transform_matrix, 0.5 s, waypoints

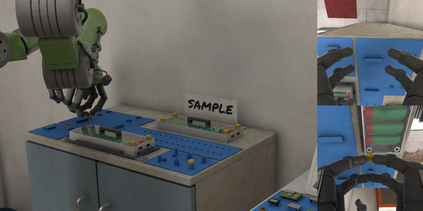R 432 121 56, 0 16 -99, -100 1 0, 7, tips 18 -11 132, 18 11 131, -18 6 129, -18 -6 129. L 507 260 67, 0 0 -100, 100 -1 0, 59, tips 18 38 139, 18 -38 138, -18 -38 139, -18 37 138. Base. Camera -505 -939 427, 74 63 -24, 64 -77 -4
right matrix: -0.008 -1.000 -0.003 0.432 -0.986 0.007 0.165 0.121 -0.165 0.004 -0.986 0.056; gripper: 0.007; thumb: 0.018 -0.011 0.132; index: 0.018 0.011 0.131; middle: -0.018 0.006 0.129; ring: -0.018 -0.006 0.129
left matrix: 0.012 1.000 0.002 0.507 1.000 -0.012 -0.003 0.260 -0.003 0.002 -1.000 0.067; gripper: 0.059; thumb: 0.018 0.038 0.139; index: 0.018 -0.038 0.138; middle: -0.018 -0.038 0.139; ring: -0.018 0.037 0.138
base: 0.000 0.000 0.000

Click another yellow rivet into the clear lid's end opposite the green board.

right matrix: -0.009 -1.000 0.003 0.433 -0.984 0.009 0.176 0.122 -0.176 -0.001 -0.984 0.053; gripper: 0.000; thumb: 0.018 0.000 0.124; index: 0.017 -0.005 0.121; middle: -0.018 -0.006 0.122; ring: -0.018 0.005 0.122
left matrix: 0.012 1.000 0.002 0.506 1.000 -0.012 -0.002 0.259 -0.002 0.002 -1.000 0.067; gripper: 0.060; thumb: 0.018 0.037 0.138; index: 0.018 -0.037 0.138; middle: -0.018 -0.037 0.138; ring: -0.018 0.037 0.139
